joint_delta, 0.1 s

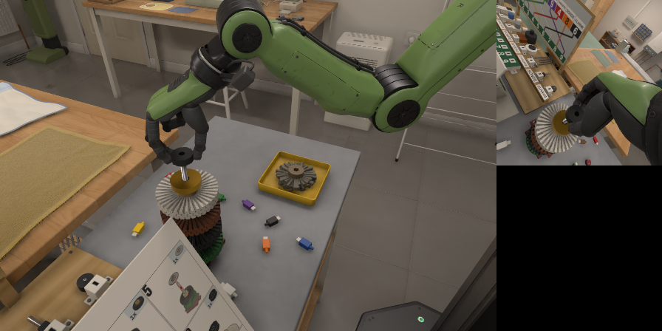R joints 30 6 94 -86 8, 628 -206 262, 3 0 -100, 99 -15 3, 29, tips 15 19 124, 24 64 125, 6 62 126, -10 42 56. Torso joints 852. Camera 604 251 594, -15 -76 -63, -98 21 -1

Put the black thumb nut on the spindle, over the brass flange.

R498501497506496485t501512498i499495499m500494498r500500500
